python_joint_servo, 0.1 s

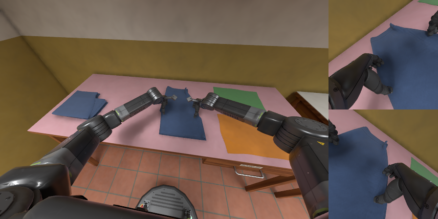R joints 75 29 -94 75 48 -49 65, 617 -119 855, 0 12 -99, 100 0 0, 77, tips 15 1 125, 21 93 125, 4 93 126, -13 93 121, -28 95 107. L joints 57 21 -61 73 33 -63 50, 618 90 855, 0 -12 -99, -100 1 0, 78, tips 15 0 124, 21 -93 126, 4 -93 125, -12 -94 122, -27 -92 108. Torso joints 327. Base. Head 9 46. Camera 82 12 1418, 67 10 -73, 15 -99 0
right.servo_j([1.314, 0.500, -1.634, 1.313, 0.840, -0.859, 1.140])
right.gripper.move(0.077)
right.move_thumb(0.015, 0.001, 0.125)
right.move_index(0.021, 0.093, 0.125)
right.move_middle(0.004, 0.093, 0.126)
right.move_ring(-0.013, 0.093, 0.121)
right.move_little(-0.028, 0.095, 0.107)
left.servo_j([0.994, 0.365, -1.067, 1.281, 0.579, -1.098, 0.869])
left.gripper.move(0.078)
left.move_thumb(0.015, 0.000, 0.124)
left.move_index(0.021, -0.093, 0.126)
left.move_middle(0.004, -0.093, 0.125)
left.move_ring(-0.012, -0.094, 0.122)
left.move_little(-0.027, -0.092, 0.108)
torso.move(0.327)
base.move(0.000, 0.000, 0.000)
head.move(0.149, 0.800)

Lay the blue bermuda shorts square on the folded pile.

right.servo_j([1.316, 0.495, -1.633, 1.309, 0.841, -0.860, 1.139])
right.move_ring(-0.013, 0.094, 0.121)
left.servo_j([0.994, 0.368, -1.066, 1.278, 0.582, -1.095, 0.865])
left.gripper.move(0.077)
left.move_thumb(0.015, -0.001, 0.124)
left.move_little(-0.028, -0.095, 0.107)
head.move(0.151, 0.800)
